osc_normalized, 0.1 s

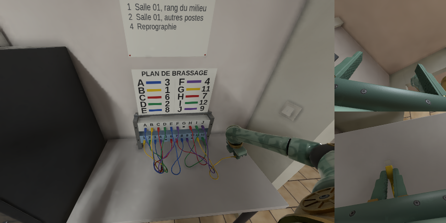R 338 -602 883, -12 -38 -92, -96 29 0, 13. L 219 348 1302, 0 -14 99, -90 -44 -6, 110. Base. Head -25 32. Camera 124 -38 1468, 77 -36 -53, -42 -91 0

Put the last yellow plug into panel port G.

[0.058, -0.009, 0.121, 0.008, 0.016, 0.002, 1.00, 0.000, 0.000, 0.000, 0.000, 0.000, 0.000, -1.00, 0.000, 0.000, 0.000, 0.000, 0.000]
